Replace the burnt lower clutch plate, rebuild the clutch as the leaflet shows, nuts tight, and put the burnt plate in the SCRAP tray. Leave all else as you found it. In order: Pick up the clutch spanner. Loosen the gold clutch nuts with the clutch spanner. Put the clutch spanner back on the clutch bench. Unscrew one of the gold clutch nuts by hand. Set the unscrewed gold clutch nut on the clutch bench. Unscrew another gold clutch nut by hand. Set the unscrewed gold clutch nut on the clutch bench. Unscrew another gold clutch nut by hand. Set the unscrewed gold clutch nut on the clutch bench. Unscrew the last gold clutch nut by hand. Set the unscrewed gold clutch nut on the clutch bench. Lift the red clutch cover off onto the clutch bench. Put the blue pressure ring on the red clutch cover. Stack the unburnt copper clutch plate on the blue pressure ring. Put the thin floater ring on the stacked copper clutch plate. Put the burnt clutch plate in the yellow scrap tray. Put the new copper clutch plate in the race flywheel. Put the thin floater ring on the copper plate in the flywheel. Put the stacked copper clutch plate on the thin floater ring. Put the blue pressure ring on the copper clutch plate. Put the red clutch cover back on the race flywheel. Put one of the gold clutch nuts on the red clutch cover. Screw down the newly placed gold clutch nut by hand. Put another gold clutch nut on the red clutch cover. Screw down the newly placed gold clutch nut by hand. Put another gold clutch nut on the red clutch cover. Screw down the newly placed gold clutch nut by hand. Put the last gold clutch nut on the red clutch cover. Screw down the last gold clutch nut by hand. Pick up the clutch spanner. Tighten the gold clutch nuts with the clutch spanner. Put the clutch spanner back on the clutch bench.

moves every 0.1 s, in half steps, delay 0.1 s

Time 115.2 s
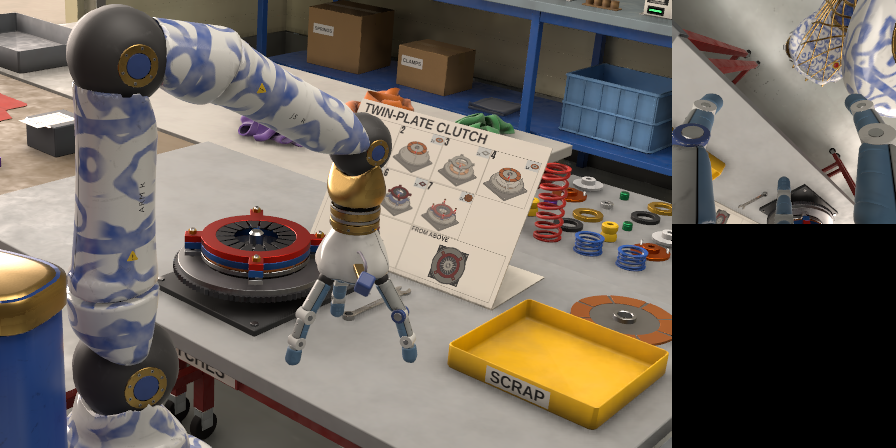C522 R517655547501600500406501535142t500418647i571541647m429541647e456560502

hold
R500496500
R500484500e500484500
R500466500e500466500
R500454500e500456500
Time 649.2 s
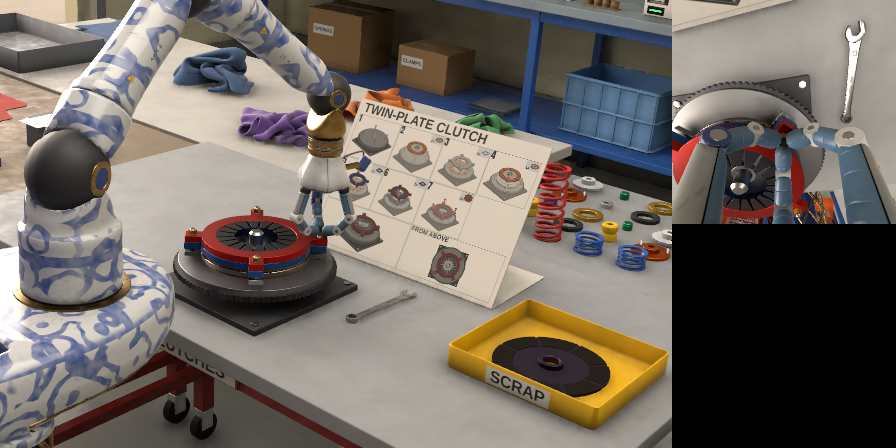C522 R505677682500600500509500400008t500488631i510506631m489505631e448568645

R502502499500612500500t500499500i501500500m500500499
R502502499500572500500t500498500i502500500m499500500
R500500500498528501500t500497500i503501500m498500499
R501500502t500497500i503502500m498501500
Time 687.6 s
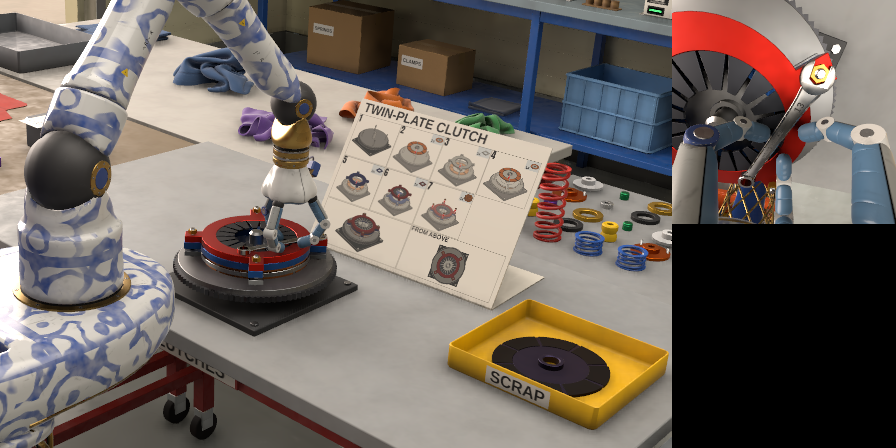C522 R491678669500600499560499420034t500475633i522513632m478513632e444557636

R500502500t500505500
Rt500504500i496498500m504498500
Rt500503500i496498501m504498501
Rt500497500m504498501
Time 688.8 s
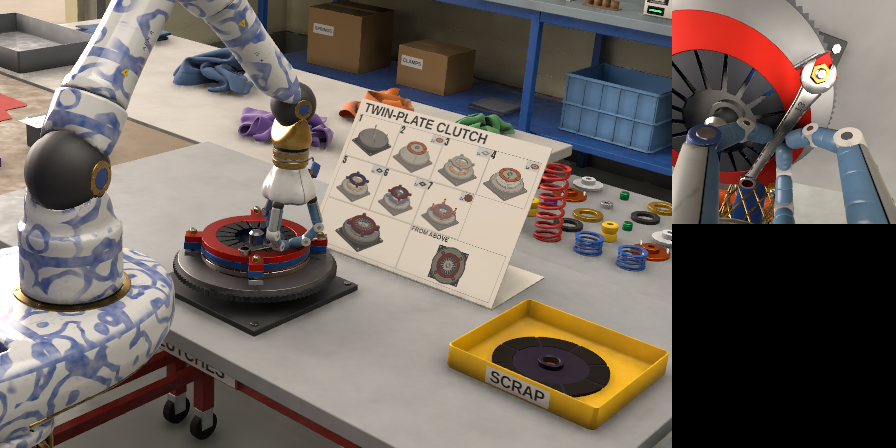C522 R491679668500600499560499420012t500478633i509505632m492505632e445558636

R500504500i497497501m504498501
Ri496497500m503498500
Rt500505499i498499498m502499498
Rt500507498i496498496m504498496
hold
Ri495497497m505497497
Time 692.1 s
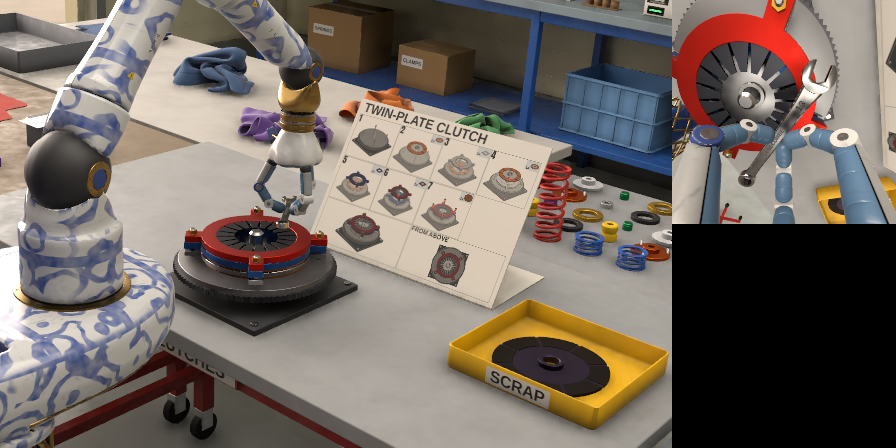C522 R493667681499600494600501507007t500480633i507504633m493504633e448557635

R510500539497430500500
R509500537497428500500
R510498536497428497500
R510498536497430497500
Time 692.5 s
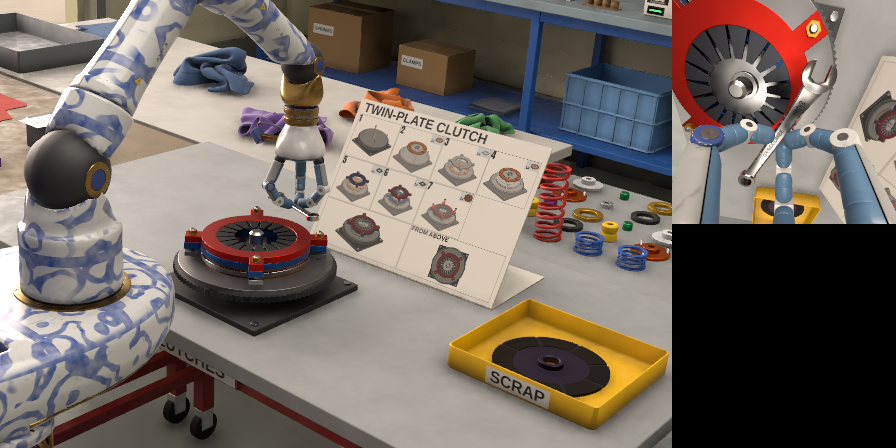C522 R495667688503600492583502556007t500480633i507504633m493504633e451562638

R506502534497432497500
R505506530499438498500
R507512523499452498500
R506518516500470497500
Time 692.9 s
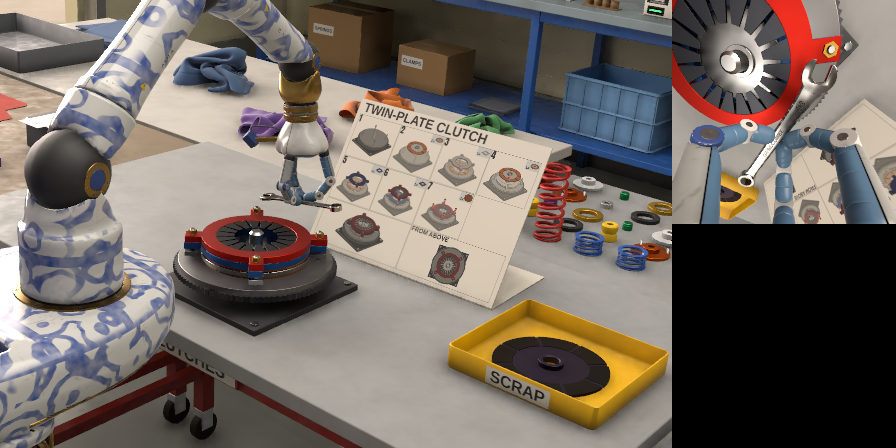C522 R497668695509599492548502587007t500480633i507504633m493504633e453565640

R501524510502486499500
R498524504
R500516500500500500500
hold
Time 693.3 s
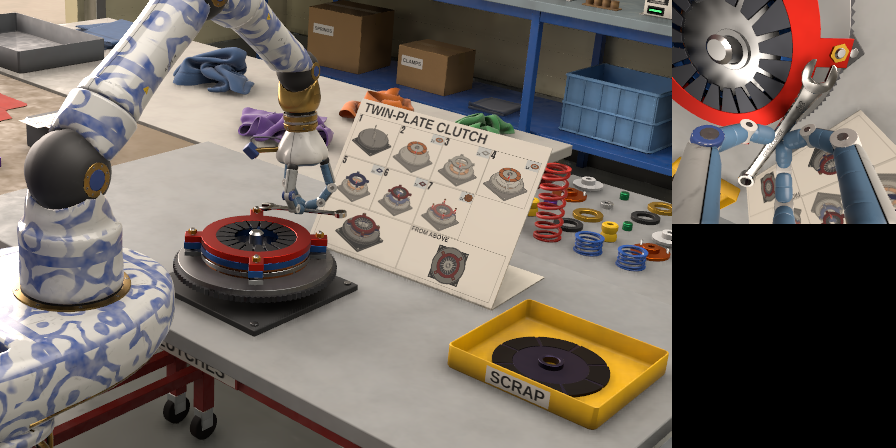C522 R497673697510599493540502592007t500480633i507504633m493504633e455568642

hold
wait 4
R501500502500498500500
R501504507
R499506508
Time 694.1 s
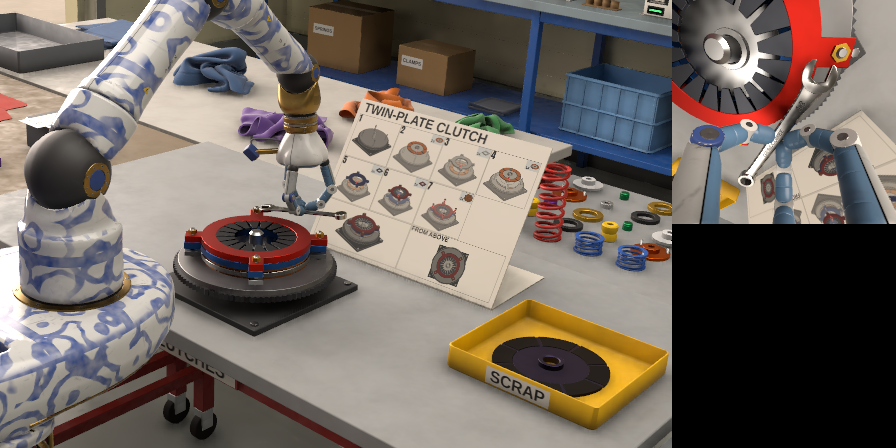C522 R497673697510599493539502592007t500480633i507504633m493504633e455568642

R499506508497498500500
R501506510
R501506510
R499506508
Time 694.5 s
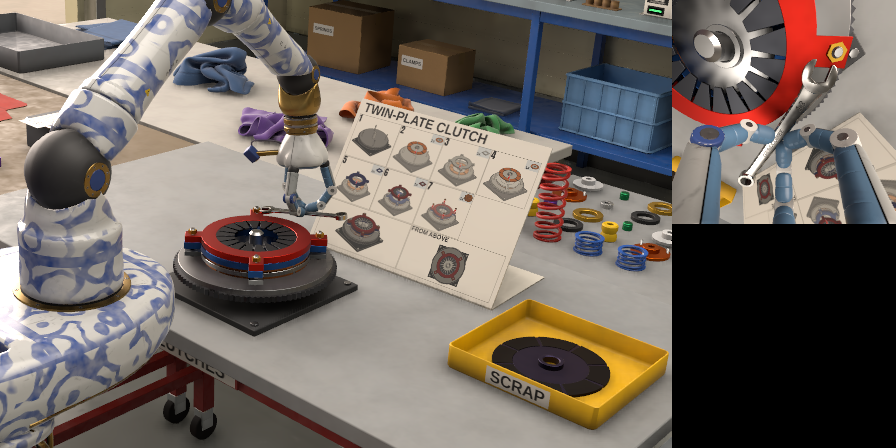C522 R498675699511599492538503592007t500480633i507504633m493504633e455571644

R495504507
R492502507500498500500
R490500504
R490498501
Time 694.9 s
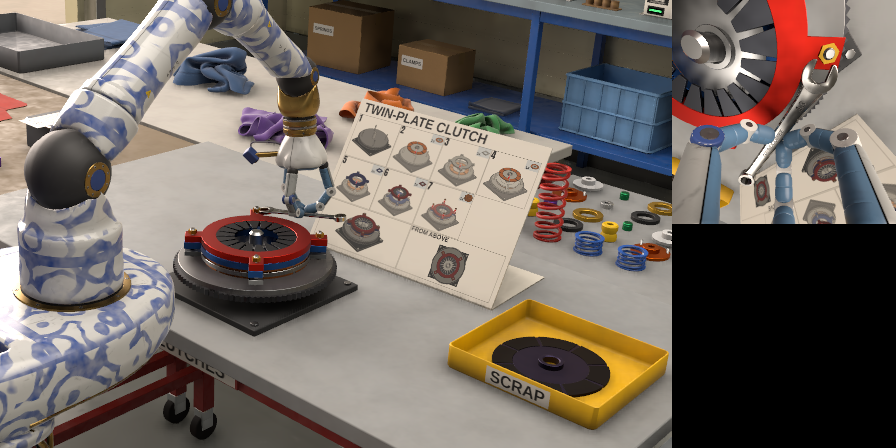C522 R497676701511599492538503593007t500480633i507504633m493504633e455572645

R487498501
R487500501
R489500502
R490498501
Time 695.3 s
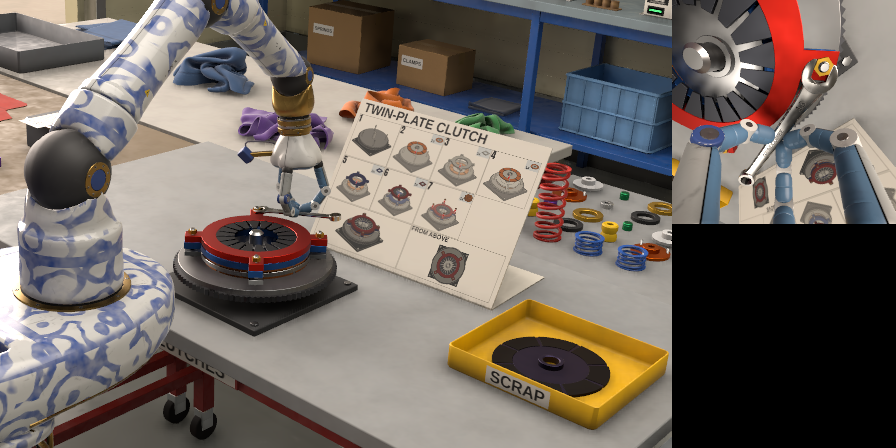C522 R494676701511599492537503593007t500480633i507504633m493504633e454571645

R490498501
R492500499
R500500500
hold
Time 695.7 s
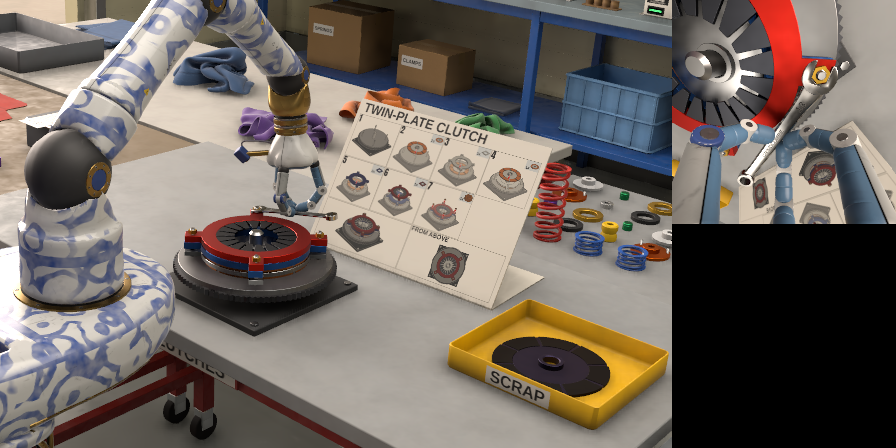C522 R493676701511599492537503593007t500480633i506504632m494504633e453571645

Rt500505498m506497497
hold
Rm506497496
hold
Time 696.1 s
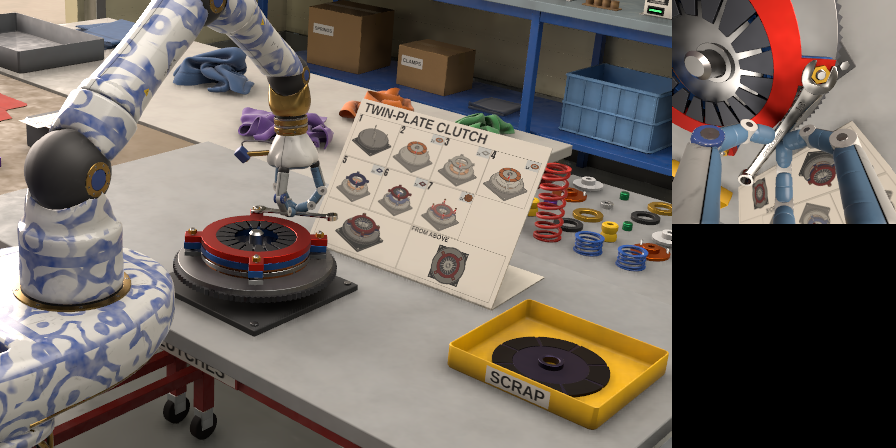C522 R493676702511599492537503593007t500480633i506504633m494504633e453571646

R500500500500502500500
R498500494500512500500
R495498486500524500500
R491498481500530500500
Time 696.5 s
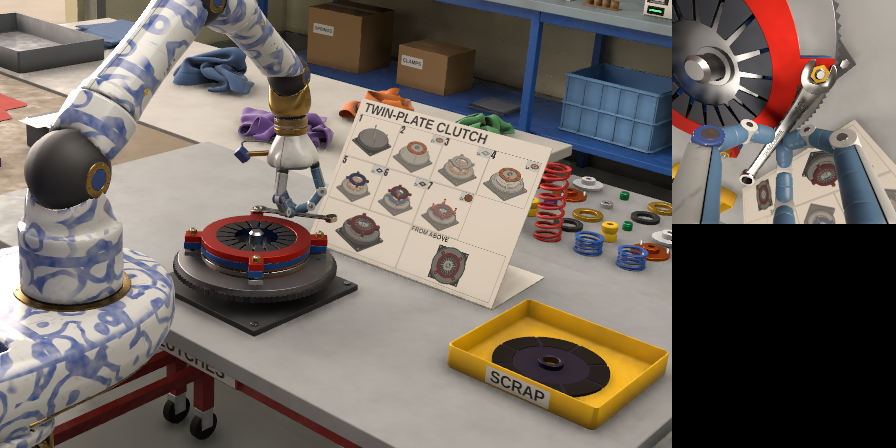C522 R493676701510599492543503590007t500481633i506504633m494504633e453571646

R490498480500532500500
R488498481500532500500
R488500481499532498500
R486500481497532500500t500505497i494495496m506495496
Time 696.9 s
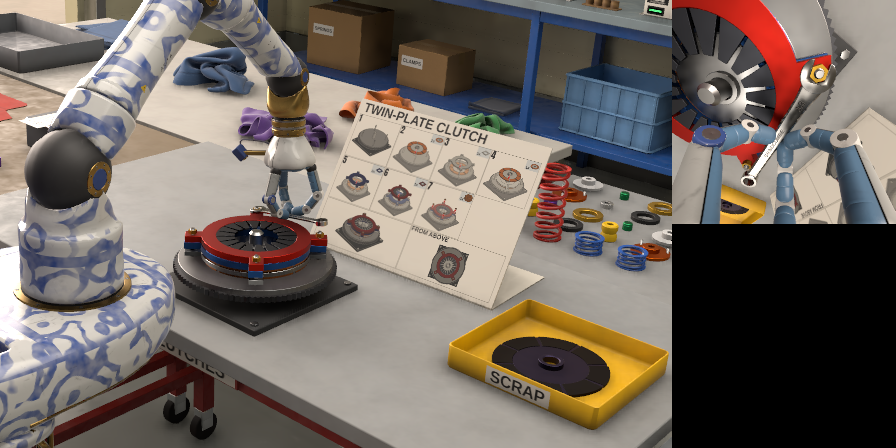C522 R491675697508599490562503578007t500481633i507505633m494505633e451569645

R483500480498532501500
R483500480500532500500
R481498482500532500500
R479498482498532501500
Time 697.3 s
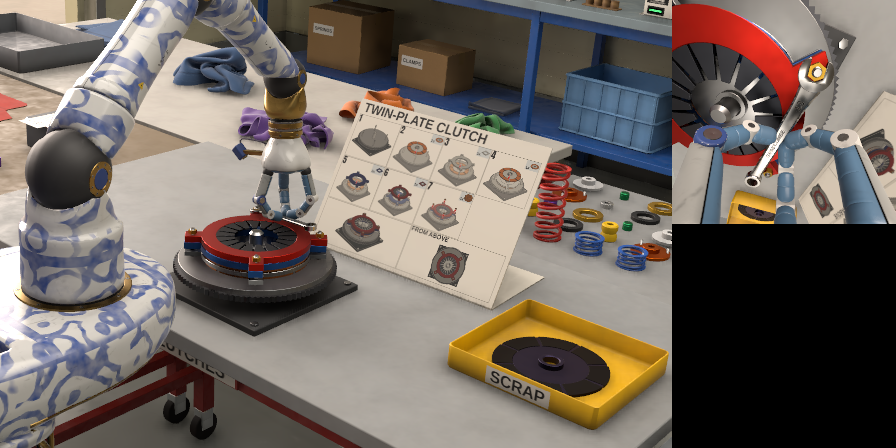C522 R489676694506599489579502562007t500482633i507506633m495506633e449567644

R476500481498532501500
R480500486498522501500i493493494m506492494
R486500491498510501500t500504498m507491494
Ri493492495m506491495
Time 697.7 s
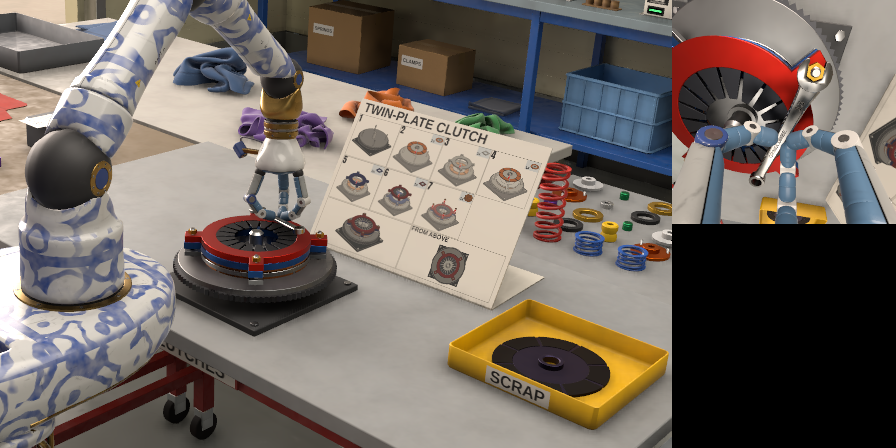C522 R486675692503599488589503546007t500485631i507508634m495508634e447566644

Ri493492494m507491494
Ri492492494
R489502494500502500500m507490493
R488502492500504500500
hold
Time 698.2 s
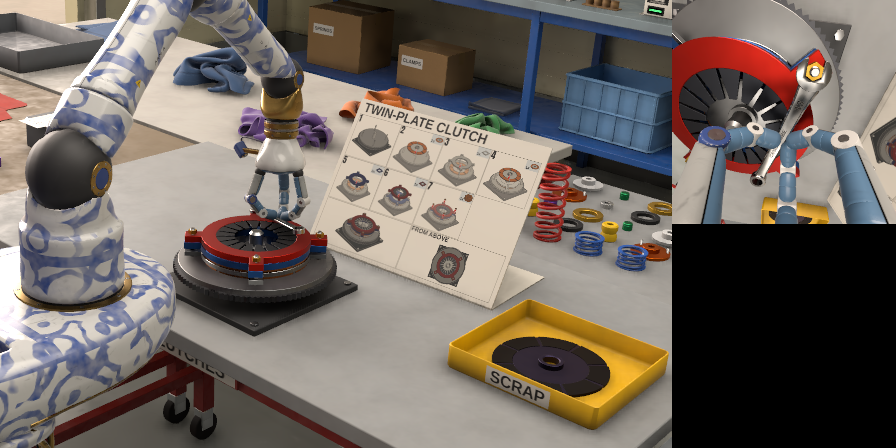C522 R486675692503599487589503545006t500487630i507508634m495509635e447566644

Rt500501500i492491493
R499498498500500500500
Ri493491493
Rm506491493
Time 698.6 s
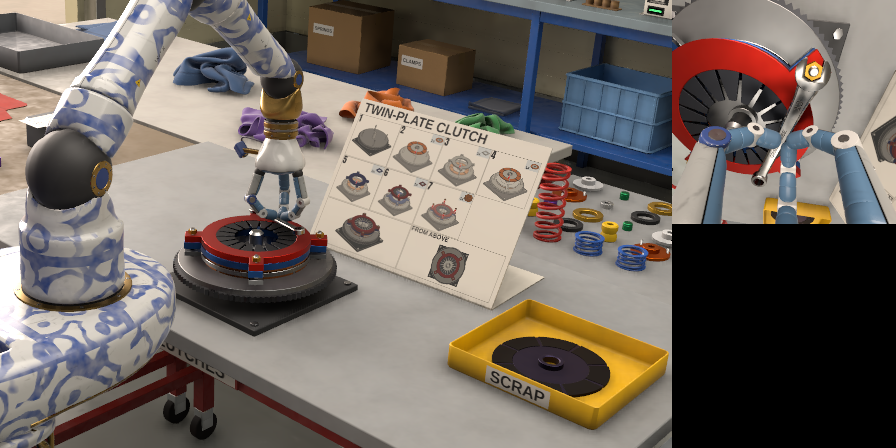C522 R487675692504599488590502544005t500488630i507507634m495508635e447566644

hold
Ri493493494
Rm505492494
R493500495501496502500i494493494
R495502497504490502500
R496506498508484503500
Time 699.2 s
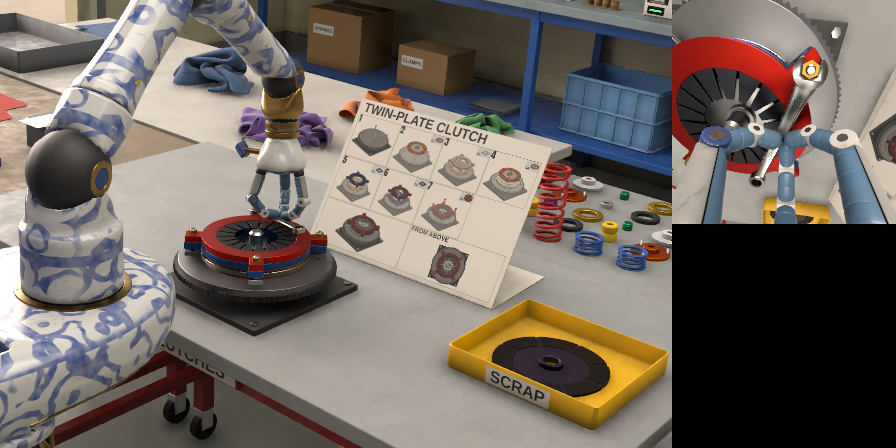C522 R487675692504599488590502545003t500488630i507506634m495506634e447566644

R497508503512480505500
R498508504512478505500
R498508504511478506500i494494494m507494494
R497508503510484505500i494495495
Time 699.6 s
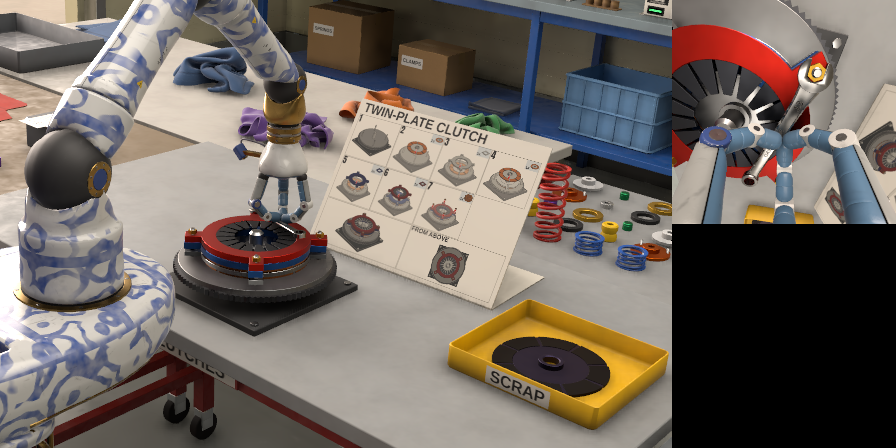C522 R488677693502600495583501556001t500489630i506504633m494504634e450565642

R497506503507490505500
Rt500496502i499498497m502499497
Rt500491503i509505499m492505499
R497500503500498500500t500487504i516509500m486509500
